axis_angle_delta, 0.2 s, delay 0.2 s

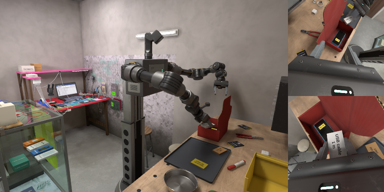R 541 34 123, 36 61 -71, 86 -51 1, 50. L 540 347 286, 21 -68 -71, -96 -29 0, 70. Base. Camera 824 -1093 571, -58 78 -23, 80 60 0

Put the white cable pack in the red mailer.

right position: 0.6 7.3 0.1; rotation: -0.01 0.00 1.00 17.6; gripper: 4.0
left position: 0.0 0.0 0.0
base: 0.0 0.0 0.0
